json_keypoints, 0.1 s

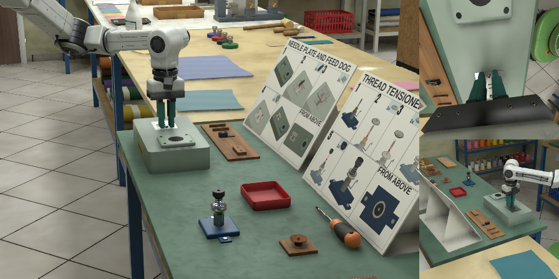R 736 0 76, -1 0 -100, -100 -9 1, 17. Camera 412 -1817 638, 23 92 -32, 97 -24 -1
{"arm": {"points": [736.3, 0.0, 196.0, 753.8, 1.8, 75.9, 717.4, -1.6, 76.1]}}

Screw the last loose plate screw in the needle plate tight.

{"arm": {"points": [735.4, -0.5, 196.0, 744.8, 4.1, 76.0, 726.4, -3.7, 76.0]}}
